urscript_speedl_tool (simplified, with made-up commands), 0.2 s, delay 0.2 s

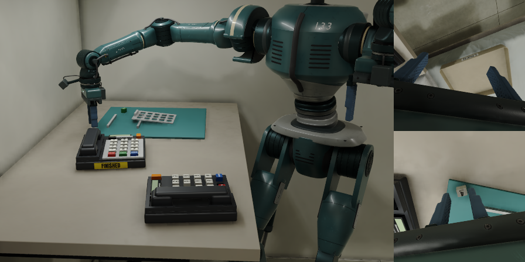R -344 450 1440, 0 100 0, -40 0 92, 34. L 366 259 857, 0 100 0, 79 0 -61, 110. Base. Camera 497, 0 32 95, 100 -1 0

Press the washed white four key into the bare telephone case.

right: speedl(in_tool([-0.005, 0.009, 0.036, 0.00, 0.00, -0.04]), a=5)
right: rq_move(177)
left: speedl(in_tool([0.000, 0.000, 0.000, 0.00, 0.00, 0.00]), a=5)
left: rq_move(0)
set_base([0.000, 0.000, 0.00])
